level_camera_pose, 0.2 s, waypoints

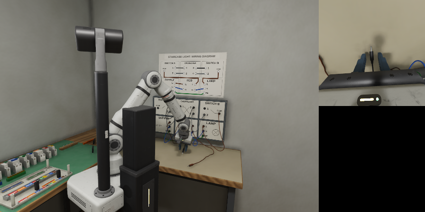R 179 511 1267, 5 91 42, -92 -11 36, 32. Base. Camera 556, 0 16 99, 100 -2 0
R545628567505591542408489536032 B500500500

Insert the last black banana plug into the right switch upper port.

R546630569506590542407489536032
